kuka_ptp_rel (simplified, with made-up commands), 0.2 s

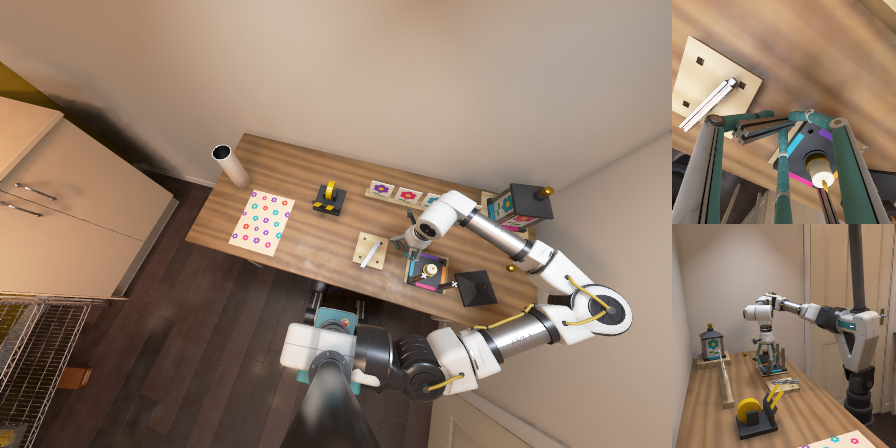R joints 126 61 -115 122 -78 84 -28, 412 -213 899, -1 0 -100, -7 -100 0, 23, tips 0 -24 199, 14 6 201, -13 6 201. Torso joints 249. Base. Camera 147 2 1746, 35 7 -93, 19 -98 -1

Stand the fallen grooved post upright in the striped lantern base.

PTP_REL {A1 -0.32, A2 0.55, A3 -0.09, A4 0.08, A5 -0.47, A6 -0.05, A7 -0.37}
GRIP(21.2)
